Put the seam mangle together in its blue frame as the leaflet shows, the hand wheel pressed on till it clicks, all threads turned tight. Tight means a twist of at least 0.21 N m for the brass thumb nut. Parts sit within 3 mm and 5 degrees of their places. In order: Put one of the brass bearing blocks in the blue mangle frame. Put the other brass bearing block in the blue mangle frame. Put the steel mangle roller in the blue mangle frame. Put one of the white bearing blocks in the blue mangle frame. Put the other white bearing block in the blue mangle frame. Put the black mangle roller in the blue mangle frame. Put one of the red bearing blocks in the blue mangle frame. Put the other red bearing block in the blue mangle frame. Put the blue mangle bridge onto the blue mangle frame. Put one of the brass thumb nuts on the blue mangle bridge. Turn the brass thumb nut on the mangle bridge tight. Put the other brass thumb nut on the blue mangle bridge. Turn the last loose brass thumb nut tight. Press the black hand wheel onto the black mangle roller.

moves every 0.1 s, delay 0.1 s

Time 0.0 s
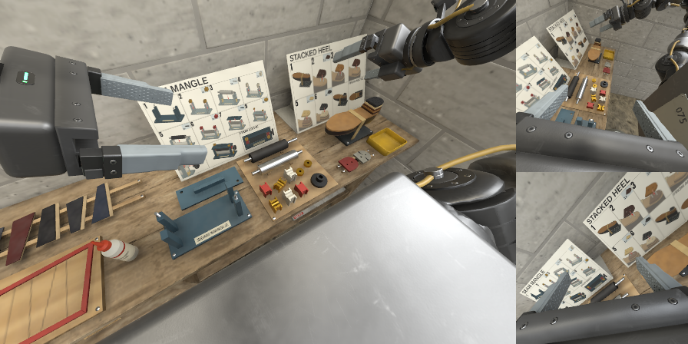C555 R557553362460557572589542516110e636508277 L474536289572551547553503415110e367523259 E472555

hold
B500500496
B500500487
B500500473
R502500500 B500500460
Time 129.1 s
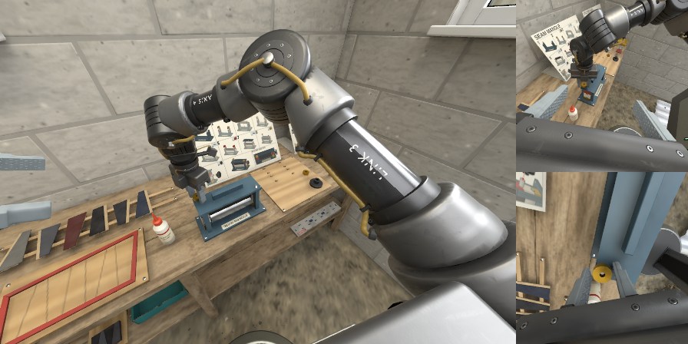C540 R448609339500600500594500466036e506518317 L425543288560551562570503429110e345524195 E483540

R500500500500440500500e500499499
R500499500500439500500e501501501
R500500500500440500500e501501501
R500500500500440500500e501499500
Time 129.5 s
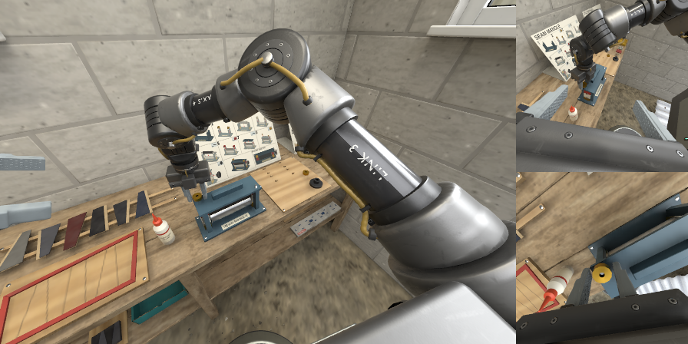C540 R448609339500600500594500535036e505518317 L425543288560551562570503429110e345524196 E483540

R501500500500440500500e500498499
R500500500500439500500e501500500
R500500500500439500500e501500500
R500500500500439500500e501501501
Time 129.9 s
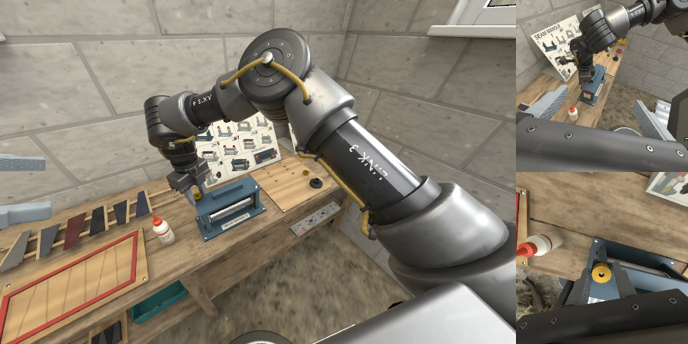C540 R448609339500600500531500595036e505518316 L425543288560551562570503429110e345524195 E483540

R500500500500439500500e501500500
R500500500500440500500e501499500
R501500500500440500500e500499500
R500499500500440500500e500499500
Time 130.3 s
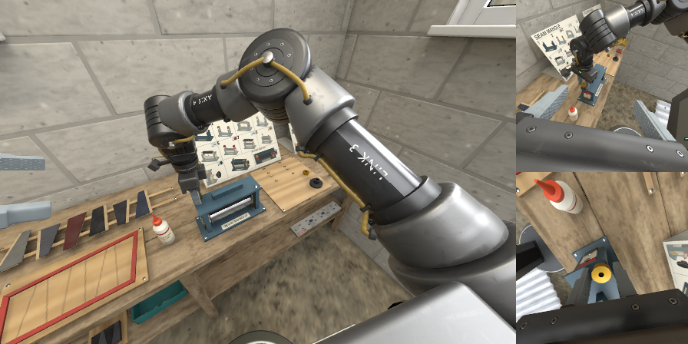C540 R448609339500600500452500588036e506518316 L425543288560551562570503429110e345524195 E483540

R500500500500440500500
R500500500500453500500e499497497
R501500500500475500500
hold
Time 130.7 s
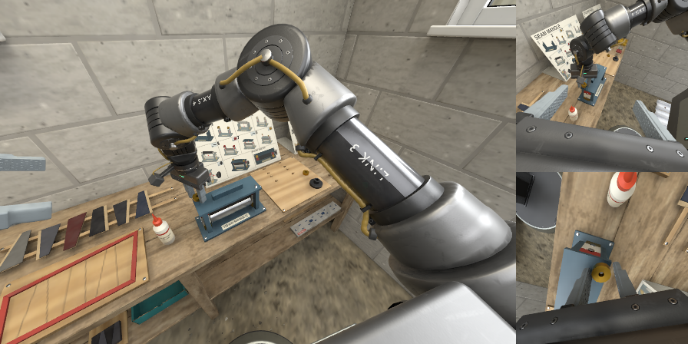C540 R448609339500600500409500541036e505517315 L425543288560551562570503429110e345524195 E483540

hold
hold
R500500500500500500463
hold
hold
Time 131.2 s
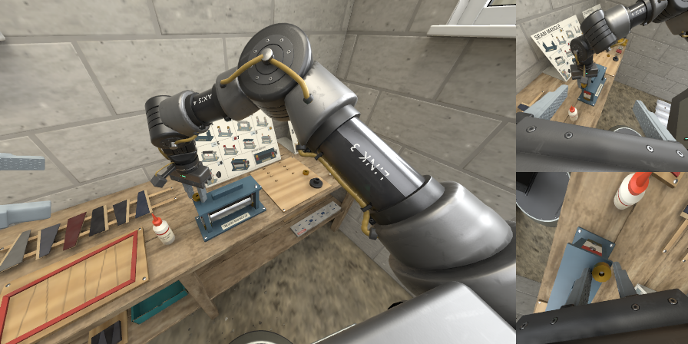C540 R448609339500600500406500534036e506517316 L425543288560551562570503429110e345524195 E483540

hold
hold
hold
R500500500500505500500
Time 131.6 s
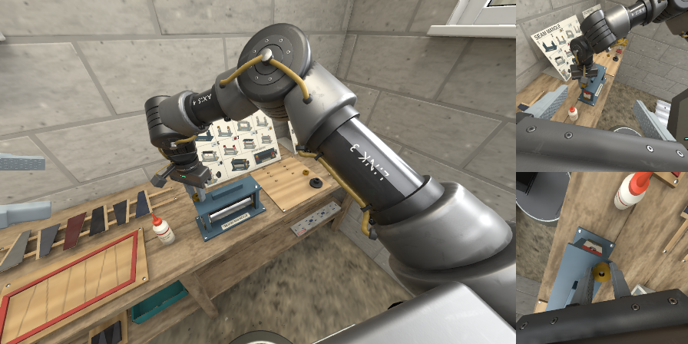C540 R448609339500600500406500534027e505517316 L425543288560551562570503429110e345524195 E483540

R500500500500525500500
R500500500500545500500
R500500500500558500500
R500500500500560500500
